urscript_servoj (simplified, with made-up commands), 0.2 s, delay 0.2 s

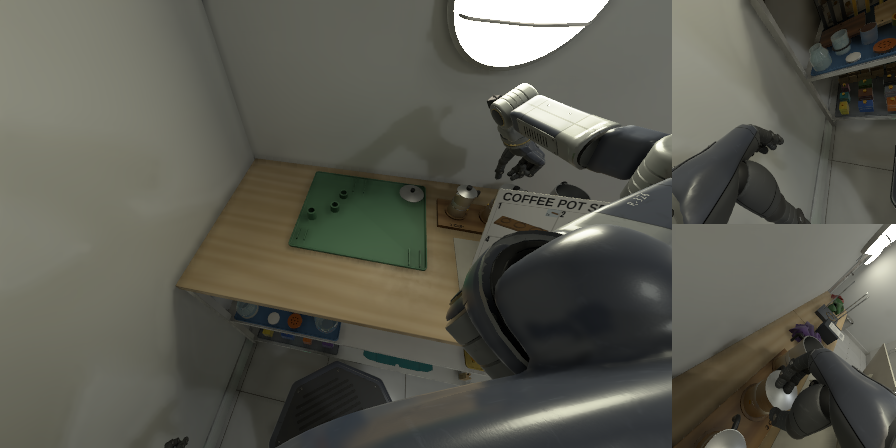R joints 79 96 -105 62 66 -82 97, 379 -695 990, 0 1 -100, -34 -94 -1, 24, tips 15 27 125, 24 66 125, 7 67 125, -10 40 66, -21 39 59. L joints -35 -54 21 76 14 9 19, 139 363 602, 0 0 -100, -100 -10 0, 96, tips 15 12 123, 21 -106 124, 4 -106 125, -13 -107 122, -28 -104 102. Torso joints 602. Base. Camera 98 -32 1456, 55 -25 -80, -41 -91 0
right: servoj([1.3766, 1.6728, -1.8404, 1.0778, 1.1447, -1.4298, 1.6977])
right: rq_move(191)
right: set_thumb([0.015, 0.027, 0.125])
right: set_index([0.024, 0.066, 0.125])
right: set_middle([0.007, 0.067, 0.125])
right: set_ring([-0.010, 0.040, 0.066])
right: set_little([-0.021, 0.039, 0.059])
left: servoj([-0.6044, -0.9497, 0.3636, 1.3330, 0.2378, 0.1541, 0.3269])
left: rq_move(0)
left: set_thumb([0.015, 0.012, 0.123])
left: set_index([0.021, -0.106, 0.124])
left: set_middle([0.004, -0.106, 0.125])
left: set_ring([-0.013, -0.107, 0.122])
left: set_little([-0.028, -0.104, 0.102])
set_torso([0.602])
set_base([0.000, 0.000, 0.0000])

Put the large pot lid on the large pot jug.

right: servoj([1.2057, 1.6310, -1.8411, 1.0738, 1.1154, -1.4659, 1.7757])
left: servoj([-0.6048, -0.9511, 0.3637, 1.3357, 0.2380, 0.1530, 0.3273])
set_torso([0.601])
set_base([0.000, 0.000, 0.0001])
